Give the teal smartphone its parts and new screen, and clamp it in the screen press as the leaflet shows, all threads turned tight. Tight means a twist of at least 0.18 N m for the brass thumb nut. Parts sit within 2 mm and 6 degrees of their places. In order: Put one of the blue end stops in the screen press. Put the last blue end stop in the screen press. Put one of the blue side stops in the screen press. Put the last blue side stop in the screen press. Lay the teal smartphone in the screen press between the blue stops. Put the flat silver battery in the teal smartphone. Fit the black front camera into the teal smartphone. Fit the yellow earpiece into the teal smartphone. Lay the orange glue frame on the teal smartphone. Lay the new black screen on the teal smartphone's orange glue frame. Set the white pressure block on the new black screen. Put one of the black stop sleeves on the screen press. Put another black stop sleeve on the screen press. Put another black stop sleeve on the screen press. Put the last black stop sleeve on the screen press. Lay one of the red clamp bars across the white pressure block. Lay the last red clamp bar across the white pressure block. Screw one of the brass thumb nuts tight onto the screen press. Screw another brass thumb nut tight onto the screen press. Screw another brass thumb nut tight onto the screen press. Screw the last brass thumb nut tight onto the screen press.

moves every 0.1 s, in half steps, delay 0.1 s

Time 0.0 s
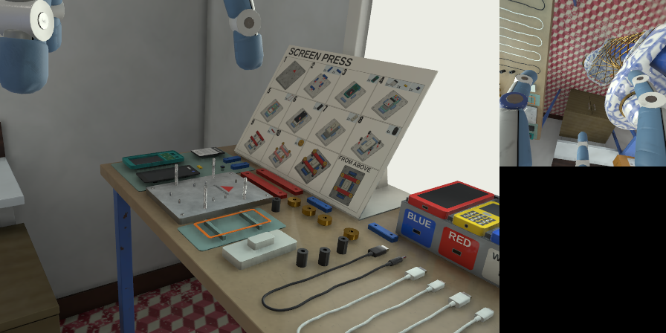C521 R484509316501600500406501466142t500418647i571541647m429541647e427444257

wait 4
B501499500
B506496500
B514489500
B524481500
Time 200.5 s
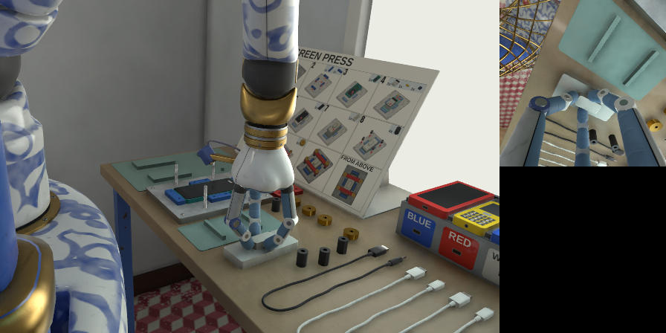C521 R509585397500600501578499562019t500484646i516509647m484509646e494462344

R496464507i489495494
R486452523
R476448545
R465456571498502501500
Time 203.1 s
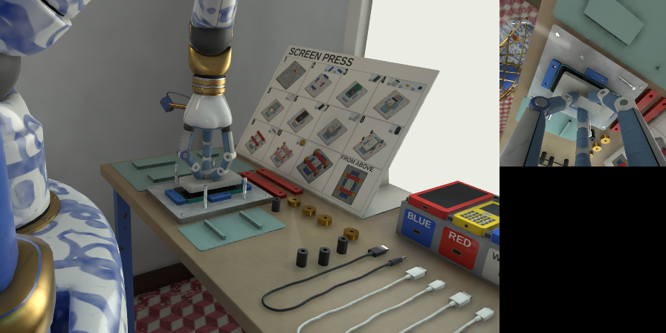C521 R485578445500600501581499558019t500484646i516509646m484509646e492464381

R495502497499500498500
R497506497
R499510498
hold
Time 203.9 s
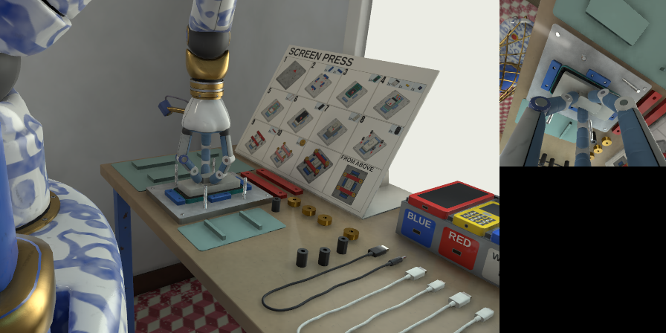C521 R484580444501600501581499558019t500484646i516509646m484509646e492464382

R500488500
hold
hold
hold
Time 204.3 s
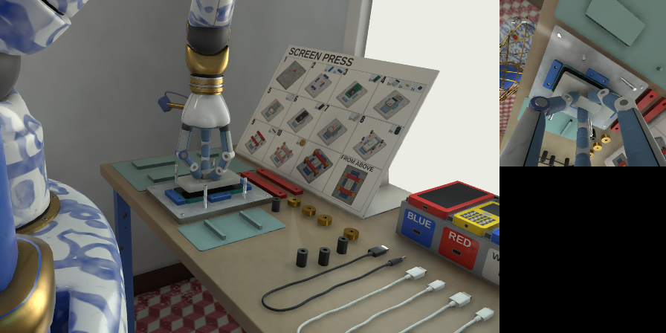C521 R484578444501600500581499558019t500484646i516509646m484509646e492463382

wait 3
R499502498502500499500
R499504498504500499500
R499506498
R500510500
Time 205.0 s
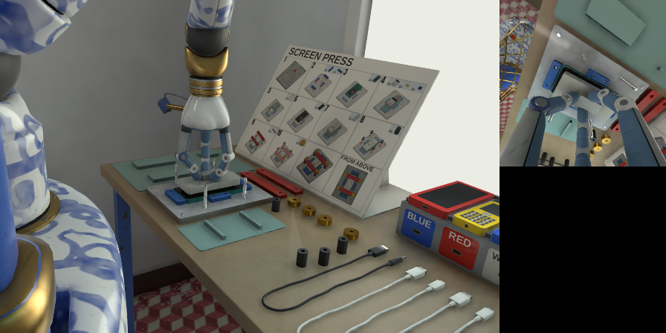C521 R484579444502600502581498558019t500484646i516509646m484509646e492463381

hold
hold
hold
R500492500
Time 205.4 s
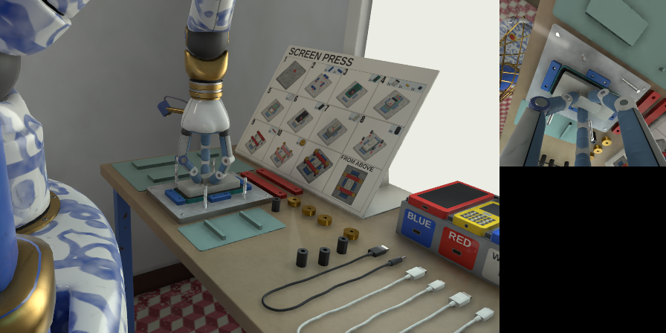C521 R484580444502600502581498558019t500484646i516509646m484509646e492464382

R500486500
R500488500
hold
hold
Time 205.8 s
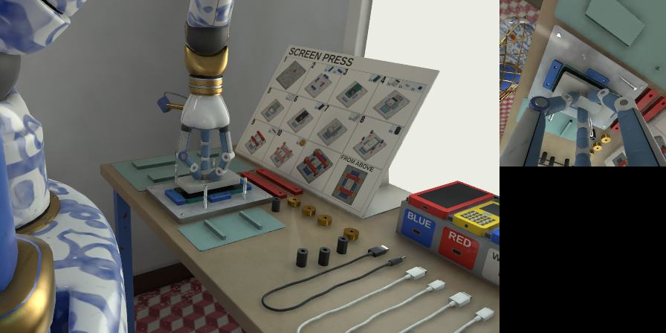C521 R484578444502600502581497558019t500484646i516509646m484509646e491463381

hold
hold
Rt500506497i487496494m513495493
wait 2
R500500500
R500504500
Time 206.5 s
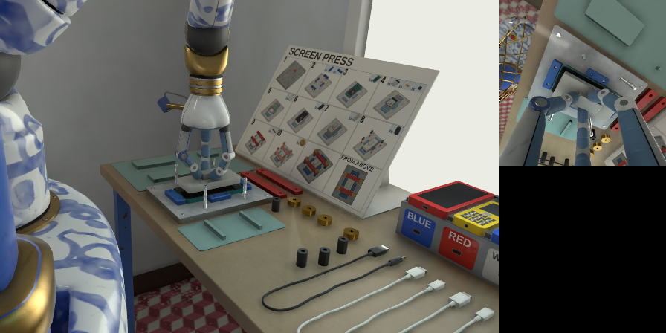C521 R484578444502600502581498558018t500484646i515509646m485509646e491463381

R500508500
R500510500
hold
hold
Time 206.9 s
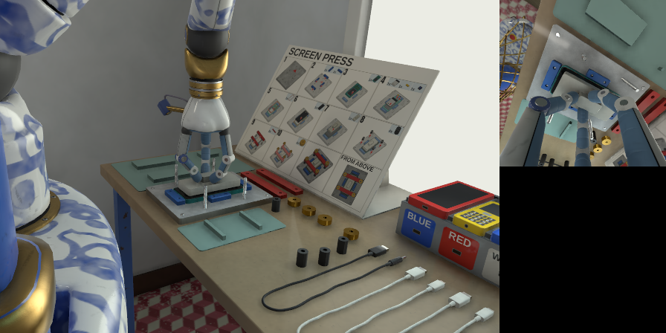C521 R484580444501600502581498558018t500484646i515509646m485509646e492464382

hold
R500500500t500503499i494498497m507498497
Rt500501500i499500500m501500500
Rt500499500i501500500m499500500
Rt500498500i501501500m499500500
